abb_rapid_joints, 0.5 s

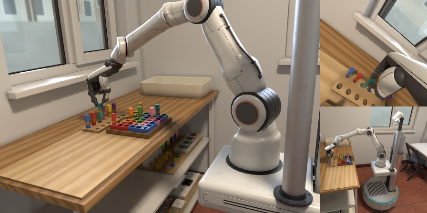R joints 15 25 89 15 34 -44, 766 -121 112, 6 0 -100, 100 5 6, 4, tips 22 48 176, 22 83 178, 9 62 93, -14 58 83, -30 58 75. Torso joints 355. Base. Camera -63 840 426, 46 -85 -27, -89 -46 -5
MoveAbsJ [15.1,24.7,88.6,15.5,34.2,-44.0], vmax, fine, tool0;
g_MoveTo 3.5;
Set_thumb [21.7,47.7,176.1];
Set_index [22.4,83.2,177.6];
Set_middle [9.4,61.9,93.4];
Set_ring [-13.9,57.7,82.9];
Set_little [-30.5,57.6,75.0];
Set_torso [355.4];
Set_base [0.0,0.0,0.0];

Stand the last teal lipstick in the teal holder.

MoveAbsJ [22.2,16.2,90.7,11.7,52.3,-60.0], vmax, fine, tool0;
g_MoveTo 0.0;
Set_thumb [22.4,58.1,173.4];
Set_index [24.5,72.7,174.0];
Set_middle [9.5,64.3,88.9];
Set_ring [-13.9,59.9,80.4];
Set_little [-30.9,59.6,72.1];
Set_base [-0.1,0.1,0.0];
